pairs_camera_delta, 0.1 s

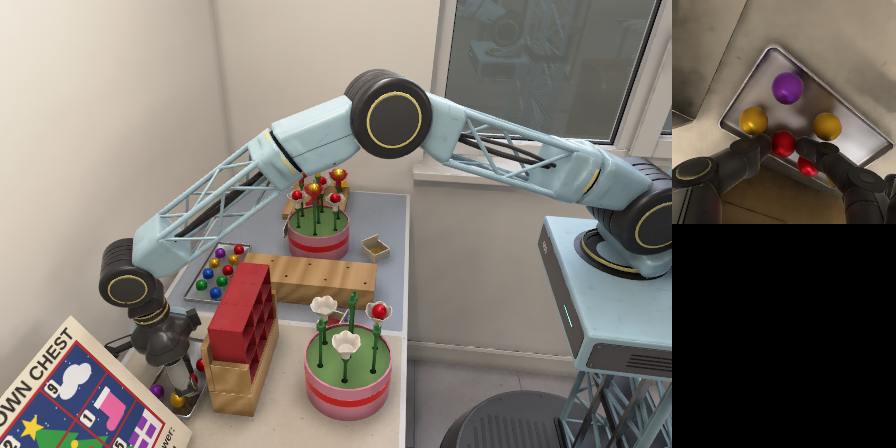R -281 290 933, 15 78 61, -39 -52 76, 23, tips 0 -25 176, 30 118 162, 0 21 178, -30 118 162. Base. Camera 786, 0 -84 -54

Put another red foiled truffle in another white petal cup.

position x=+0 y=-1 z=-1 grip=-15 thumb thumb_x=+0 thumb_y=+5 thumb_z=-1 index index_x=+0 index_y=-8 index_z=+6 middle middle_x=+0 middle_y=-8 middle_z=-2 ring ring_x=+0 ring_y=-8 ring_z=+5 | base forward=+0 left=+0 turn_left=+0.0
